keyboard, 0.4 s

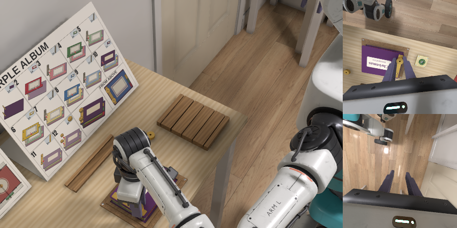R 442 927 1199, 0 100 0, -84 0 55, 42. L -78 1042 557, 0 100 0, -22 0 -98, 24. Base. Camera 1915, 0 77 63, 100 0 0

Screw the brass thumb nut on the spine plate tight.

L> e46 x10
